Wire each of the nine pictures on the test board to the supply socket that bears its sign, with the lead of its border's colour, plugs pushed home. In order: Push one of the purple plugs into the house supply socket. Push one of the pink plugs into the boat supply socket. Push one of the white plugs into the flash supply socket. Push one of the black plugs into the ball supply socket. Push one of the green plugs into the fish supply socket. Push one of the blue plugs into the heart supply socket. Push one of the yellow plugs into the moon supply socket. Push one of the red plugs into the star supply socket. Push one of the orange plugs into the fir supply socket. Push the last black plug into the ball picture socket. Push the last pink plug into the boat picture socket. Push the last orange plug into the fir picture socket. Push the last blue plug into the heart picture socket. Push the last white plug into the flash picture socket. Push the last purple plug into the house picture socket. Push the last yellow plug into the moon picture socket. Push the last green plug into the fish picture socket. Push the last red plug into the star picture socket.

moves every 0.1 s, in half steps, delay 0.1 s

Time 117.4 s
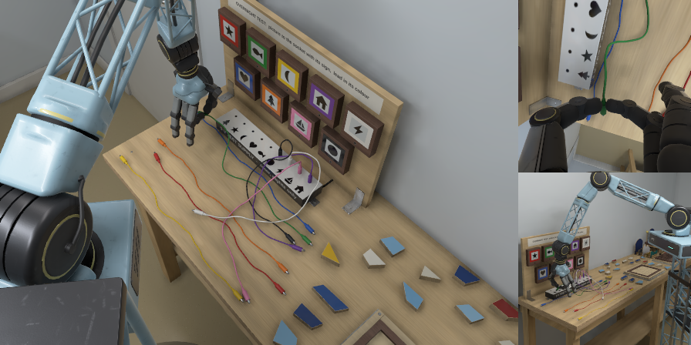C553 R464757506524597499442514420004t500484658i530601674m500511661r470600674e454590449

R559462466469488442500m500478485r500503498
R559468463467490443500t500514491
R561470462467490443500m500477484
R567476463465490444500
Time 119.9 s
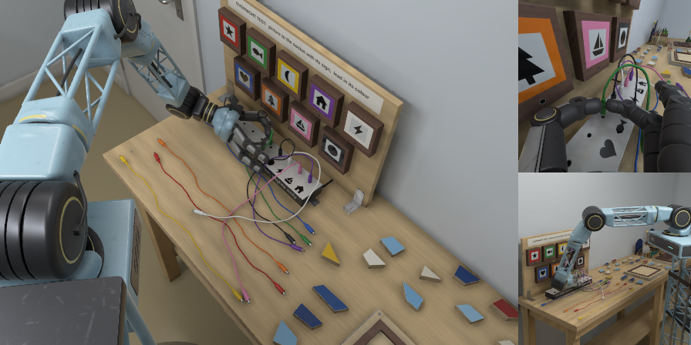C553 R510764487592525469467502405004t500484658i530594677m500511661r470594677e423643463

R500512500
R500510500
Rt500512493m500482488
Rt500514492i500501500m500479486
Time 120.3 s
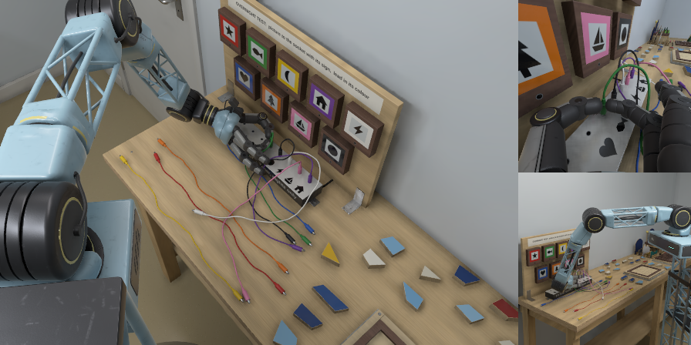C553 R511766487592525470468502405004t500484658i530594677m500511661r470594677e423644463

Rt500516490m500476483
Rt500517489m500473481
Rt500520487m500469477
R496508501t500521486m500468475
R494514502
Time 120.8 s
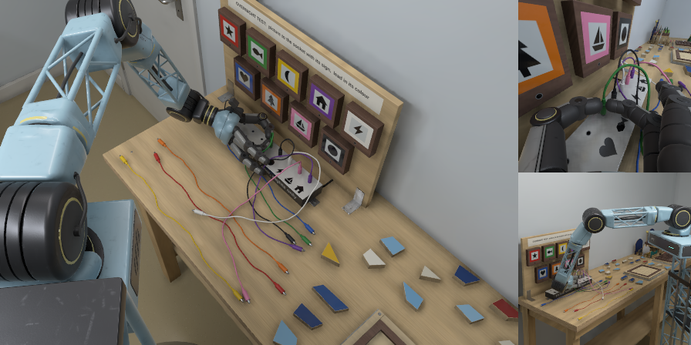C553 R511766487592525470468502405004t500485659i530595677m500511661r470594677e423645463

R497518499
R502518499
hold
R502512499
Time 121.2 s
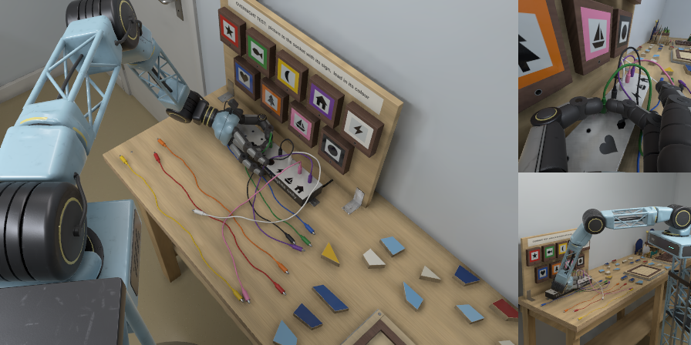C553 R510767487592524470468502405004t500485659i530595677m500512661r470594677e423647463

R499506498
R497500499
hold
hold
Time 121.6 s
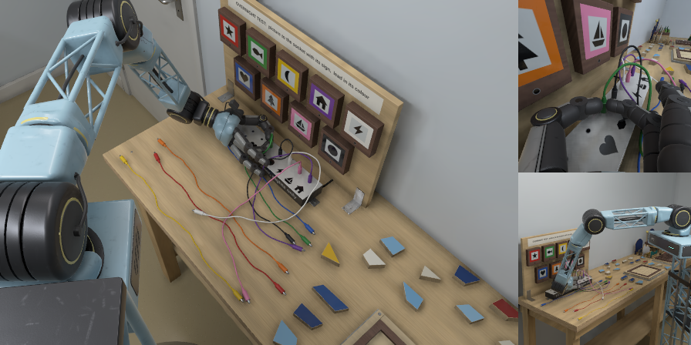C553 R511768487592525470468502405004t500485659i530595677m500511661r470594677e423646463

Rt500519487i500503498m500470478r500503498
R500500500t500509493i500514492m500484488r500515492
Rt500498498i500521487m500501496r500522487
Rt500494499i500516490m500508499r500525484
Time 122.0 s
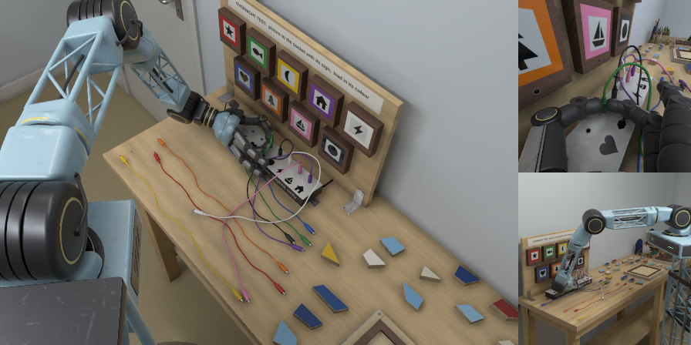C553 R511768487592525469468502405004t500485658i530603672m500511661r470603672e423646463

R500498500499500503500t500493500i500516489m500509499r500517487
R502494499502500506500i500511491m500507501
R503490498503500508500t500498500m500502500
R503490498500500507500i500504497
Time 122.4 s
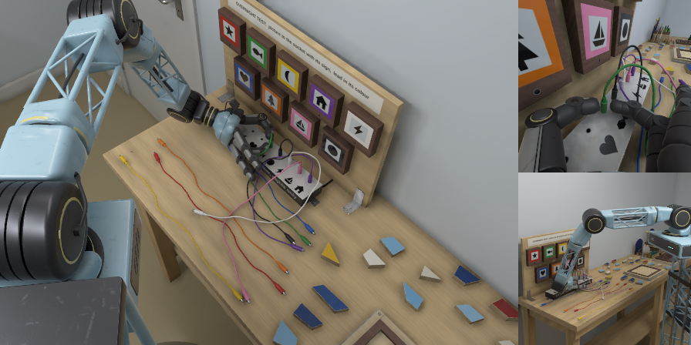C553 R511767487591527470468502405018t500478658i530622659m500520660r470624658e424643463

hold
R500498500499500503500
hold
hold
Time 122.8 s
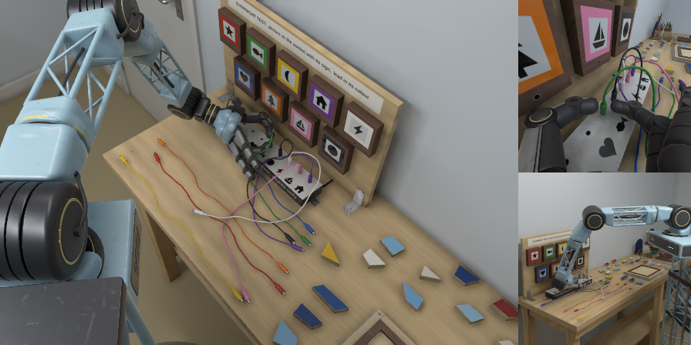C553 R511766487590530470468500405018t500478657i530625657m500519660r470624657e425641463

R499500498t500501500
R497498499t500505500m500496500
R498498501501500502500
Rm500496500
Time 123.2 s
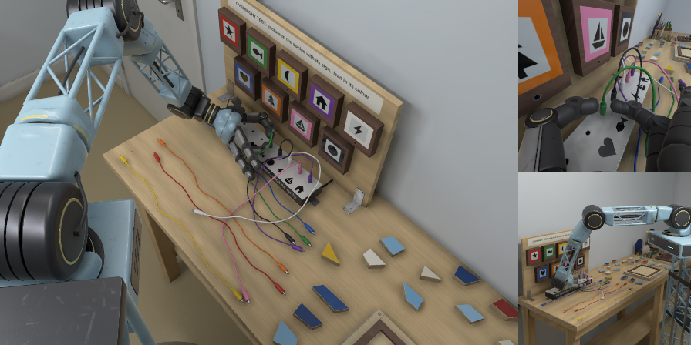C553 R511766487590530470468500405014t500481657i530625657m500518660r470624657e425640463

R500500500t500503500m500496500
Rt500503500m500496500
Rt500503500m500496500
Rt500499500m500496500
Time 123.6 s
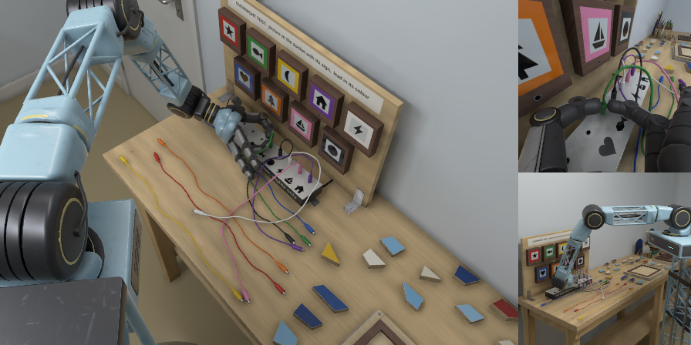C553 R511766487590531470468501405005t500484658i530625657m500512660r470624657e425640463

Rt500499500m500500501
R502500499t500507496i500498502m500489494r500497503
Rt500515491i500494505m500478485r500495504
R503500501t500521487i500492507m500471478r500493506
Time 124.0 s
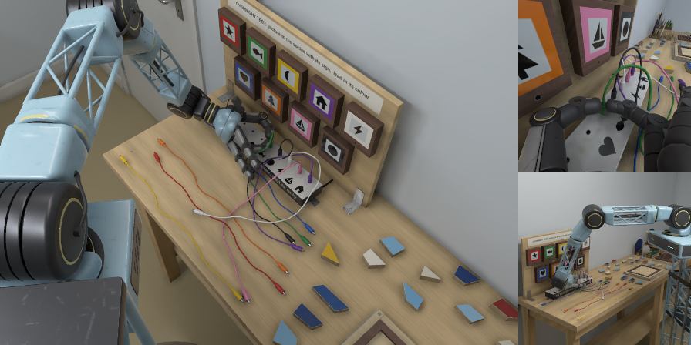C553 R511766487590531470468501405005t500484658i530624658m500511660r470623658e425640463

Ri500493506m500470477r500492506
Rt500521486i500492506r500492506
Ri500491506m500469477r500492506
Ri500493505r500492505
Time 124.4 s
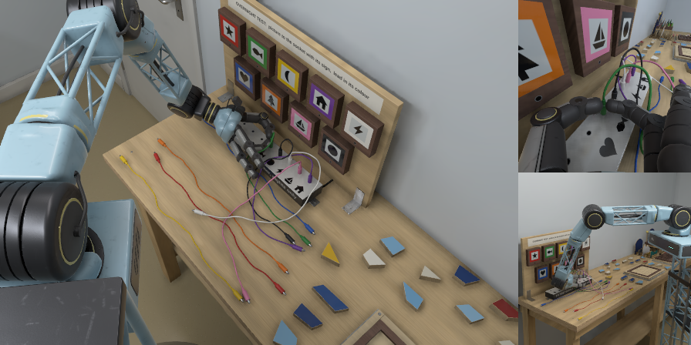C553 R511766487590531470468501405004t500485659i530612667m500512660r470613666e425640463

Rt500521485i500492505r500492505
Ri500492505r500492505
Ri500495503r500492505
Ri500496502r500492504
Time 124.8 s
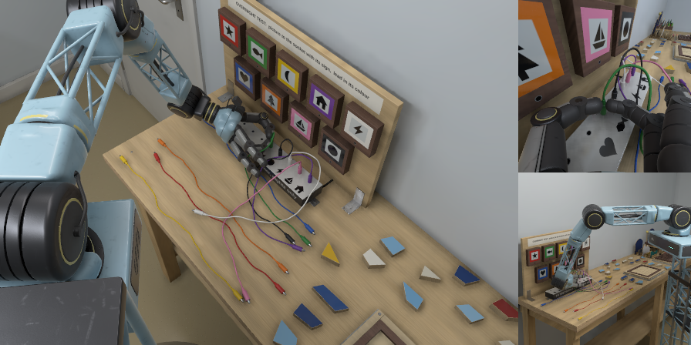C553 R511766487590531470468501405004t500485659i530604673m500512660r470603672e425640463

Rr500493504
Ri500497501r500494503
Ri500497501
Ri500496502
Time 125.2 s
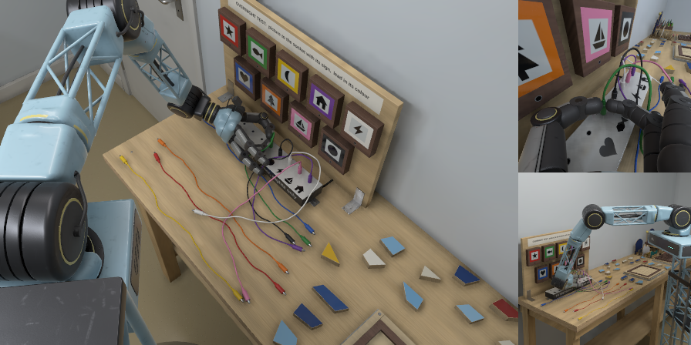C553 R511766487590531470468501405004t500485659i530600674m500512660r470596676e425640463

Ri500496502
hold
R499506498
R497512499
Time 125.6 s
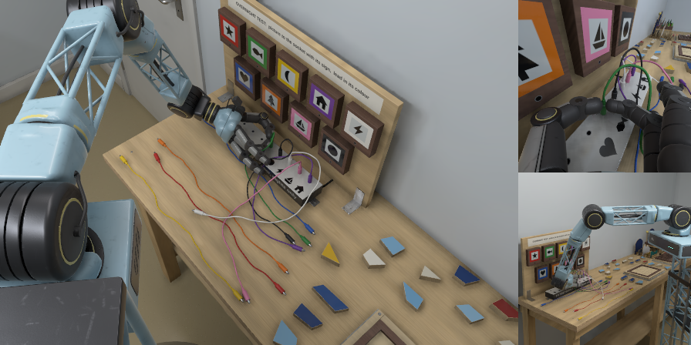C553 R511766487590531470468501405004t500485659i530596676m500512660r470595677e425640463

R499516498
R502520499
hold
hold
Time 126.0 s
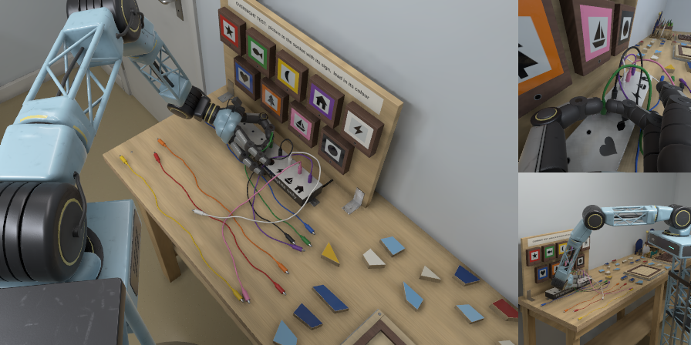C553 R511767487590531470468501405004t500485659i530596676m500512660r470595677e425642463

R499504498500500500500
R499500498
hold
hold
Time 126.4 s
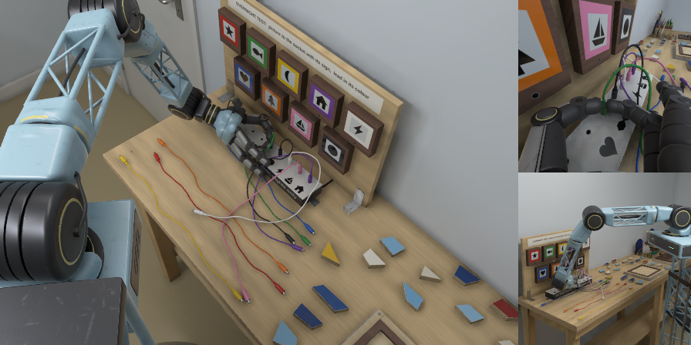C553 R511767487590531470468501405004t500485659i530596676m500511660r470595677e425641463

Rt500519487i500501499m500472480r500503498
Rt500510493i500513493m500485489r500514492
Rt500498498i500523486m500501498r500524485
Rt500494499i500521486m500508500r500521487
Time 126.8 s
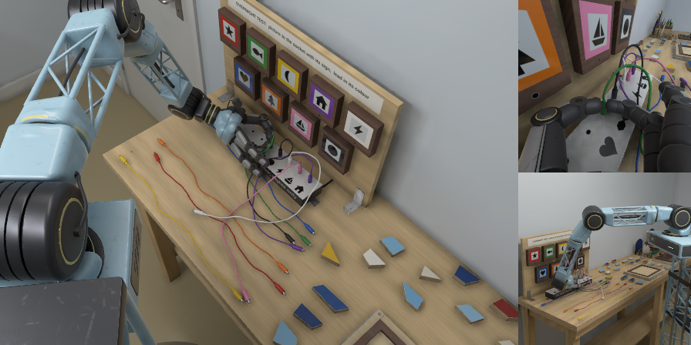C553 R511767487590531470468501405005t500484658i530612667m500512659r470612666e425641463

R498500501t500493500i500515489m500509500r500514490
Rt500494500i500509492r500509493
Rt500498500m500502500
hold
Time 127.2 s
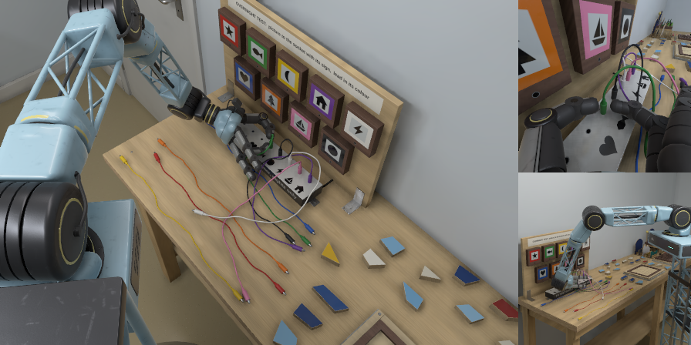C553 R511767487590531470468501405019t500478658i530621660m500520660r470624658e425642463

Rt500501500i500503497
R500498500i500503497
Ri500503497
R496496501
R489494502i500506495
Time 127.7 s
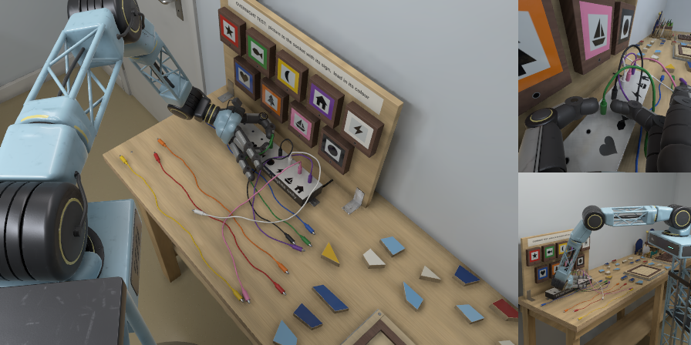C553 R511767487590531470468501405017t500479658i530618663m500519660r470625657e425641463

R480490506
R466482513502502503500i500505496
R449474521504502509500i500503497e497454499
R436466530510506519500e503428498
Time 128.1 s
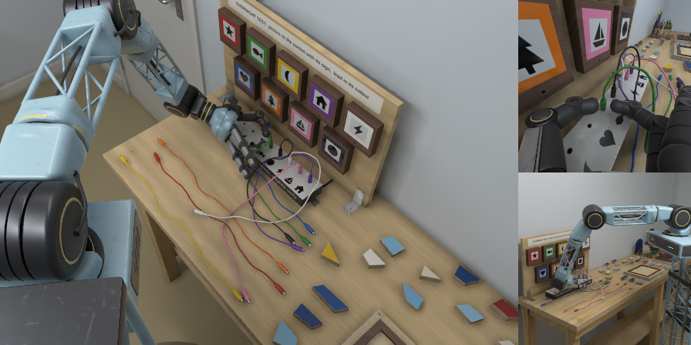C553 R505764489590533470468501405017t500479658i530623658m500519660r470625657e423636463

R429462538518510531500e522402493
R424458548524514544500e543382486
R423458551528516553500e566374476
R426462551531518558500e577380468
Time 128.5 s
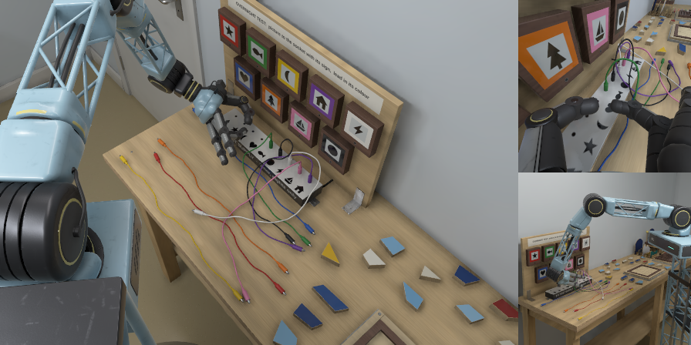C553 R490757497577556470460505408017t500479658i530625657m500519660r470625657e429614461

R427470549533518560500e590396462
R428482547534518562500
R432492545535518561500
R432500543535518561500
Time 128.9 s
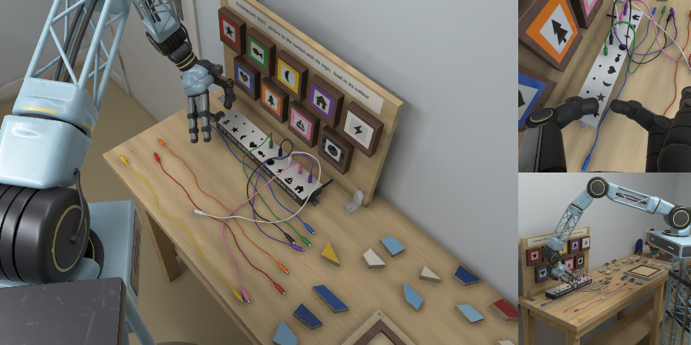C553 R474753507544587479447506415017t500479658i530625657m500519660r470625657e447597453

R429504545537520559500
R429514549538522557500
R435524558538524554500
R449540560536524551500
